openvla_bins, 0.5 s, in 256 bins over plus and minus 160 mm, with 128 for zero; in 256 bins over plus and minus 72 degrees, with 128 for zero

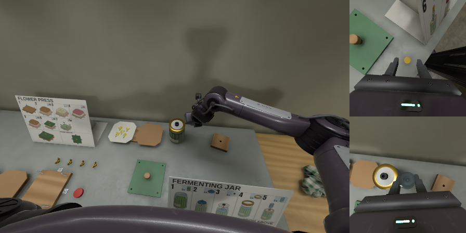R 97 21 694, -5 18 98, 99 -9 7, 35. L -128 429 533, 40 43 81, 41 70 -58, 50. Base. Head 6 50. Camera 1594, 0 -64 -77

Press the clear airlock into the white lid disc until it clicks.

66 110 119 128 117 115 0 127 128 128 128 128 128 115 128 128 128 128 128
